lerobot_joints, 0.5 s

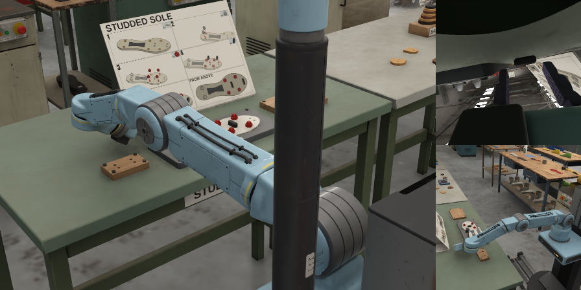R joints -4 77 -4 34 -79 93 -100, 785 -118 905, 3 -81 -59, 100 3 1, 49. Torso joints 529. Base. Camera -486 617 1608, 71 -54 -45, -61 -79 -3
{"j1.pos": -4.1, "j2.pos": 76.6, "j3.pos": -4.0, "j4.pos": 34.4, "j5.pos": -79.4, "j6.pos": 92.5, "j7.pos": -100.3, "grip.pos": 69, "t1.pos": 529.4, "forward.pos": 0.0, "left.pos": 0.0, "turn_left.pos": 0.0}

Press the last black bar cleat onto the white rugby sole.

{"j1.pos": -3.8, "j2.pos": 78.1, "j3.pos": -4.0, "j4.pos": 33.4, "j5.pos": -79.2, "j6.pos": 91.9, "j7.pos": -99.8, "grip.pos": 69, "t1.pos": 529.5, "forward.pos": 0.0, "left.pos": 0.0, "turn_left.pos": 0.0}
